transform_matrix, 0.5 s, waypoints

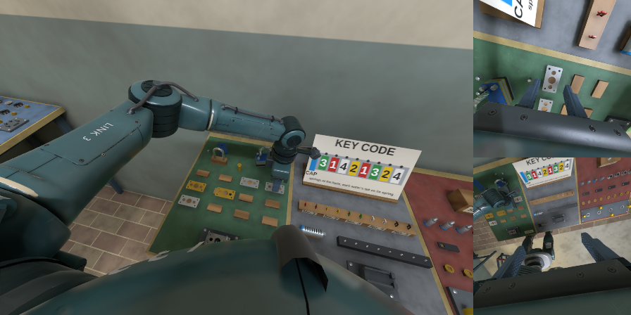R 336 -245 1371, 0 0 -100, 0 -100 0, 110. L 480 -22 904, 0 -1 -100, -100 0 0, 46. Base. Head 14 48. Camera 106 19 1410, 65 16 -74, 24 -97 0
right matrix: 1.000 -0.001 0.001 0.336 -0.001 -1.000 0.001 -0.245 0.001 -0.001 -1.000 1.371; gripper: 0.110
left matrix: -0.004 -1.000 0.004 0.480 -1.000 0.004 -0.008 -0.022 0.008 -0.004 -1.000 0.904; gripper: 0.046
base: 0.000 0.000 0.000
head: 0.246 0.837

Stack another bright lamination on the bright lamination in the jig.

left matrix: 0.005 -1.000 0.002 0.480 -1.000 -0.005 0.001 -0.020 -0.001 -0.002 -1.000 0.873
head: 0.245 0.836
